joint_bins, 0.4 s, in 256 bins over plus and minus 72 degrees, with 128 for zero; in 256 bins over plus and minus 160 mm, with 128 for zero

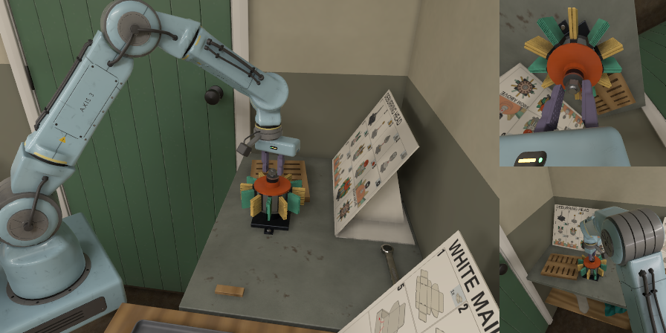R joints 6 33 -7 94 -12 62 -59, 587 -100 155, 0 0 -100, -45 89 0, 29. Torso joints 481. Camera 63 -749 606, 52 71 -47, 81 -59 -1

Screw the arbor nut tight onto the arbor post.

145 127 150 130 112 127 53 103 128
